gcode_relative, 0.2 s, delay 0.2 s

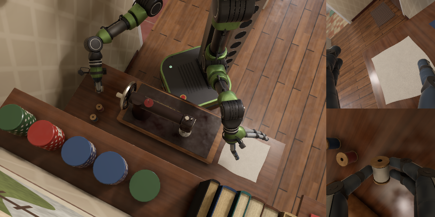R 651 125 58, 22 26 -94, -9 -95 -29, 25, tips 0 -21 144, 12 21 146, -12 22 146. L 96 665 179, -56 56 -61, 81 25 -52, 126, tips 0 75 145, 12 -74 147, -12 -74 147. Camera 500 719 1271, -10 -30 -95, -94 33 -1

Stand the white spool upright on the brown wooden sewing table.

T1 G91 G1 X-3.2 Y-7.0 Z-0.1 A0.6 B-7.3 C3.1 S10.3
